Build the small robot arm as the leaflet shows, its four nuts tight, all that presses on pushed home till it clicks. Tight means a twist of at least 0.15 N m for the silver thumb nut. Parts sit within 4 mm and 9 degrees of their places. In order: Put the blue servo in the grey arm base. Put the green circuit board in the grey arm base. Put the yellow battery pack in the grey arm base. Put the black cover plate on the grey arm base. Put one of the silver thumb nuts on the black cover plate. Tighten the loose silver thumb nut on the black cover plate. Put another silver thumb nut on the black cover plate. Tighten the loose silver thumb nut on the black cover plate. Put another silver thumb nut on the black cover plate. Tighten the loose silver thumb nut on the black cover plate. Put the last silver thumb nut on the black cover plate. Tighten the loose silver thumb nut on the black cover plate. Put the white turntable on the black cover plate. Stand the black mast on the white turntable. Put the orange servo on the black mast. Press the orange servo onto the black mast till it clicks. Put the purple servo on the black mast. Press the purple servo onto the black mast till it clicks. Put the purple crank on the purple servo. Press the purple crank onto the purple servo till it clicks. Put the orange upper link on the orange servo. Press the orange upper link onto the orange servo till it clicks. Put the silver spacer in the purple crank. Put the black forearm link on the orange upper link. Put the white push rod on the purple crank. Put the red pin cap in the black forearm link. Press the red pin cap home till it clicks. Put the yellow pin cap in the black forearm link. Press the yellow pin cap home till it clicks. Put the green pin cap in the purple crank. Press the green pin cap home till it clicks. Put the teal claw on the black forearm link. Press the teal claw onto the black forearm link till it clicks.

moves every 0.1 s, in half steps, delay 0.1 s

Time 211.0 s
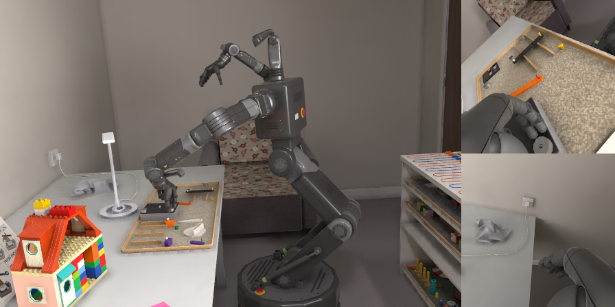C515 R467561867489591460404500528096t515488623i521606624m504606625r487607622l472604602e556562903 L427666677501600499484499401034t515478624i524429625m506429625r490459563l479461557e484578649

Re496502502 L499496501500410500500r500500502e573490470
L501498501499410501500
L500498503499414501500r500501501
L501498501500428500500r500501501
L500496503501440501500
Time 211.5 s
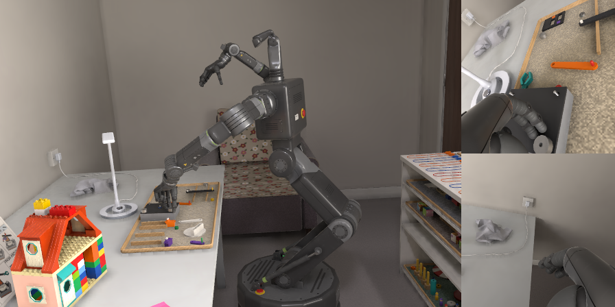C515 R468560867489591460404500528096t515488623i521606624m504606625r487607622l472604602e556563903 L427666677502600499563498422034t515478624i524429625m506429625r490460565l478461559e500574642

L501498501499448501500
L500496503499460501500
hold
Lt500495500i500505500m500505500
hold
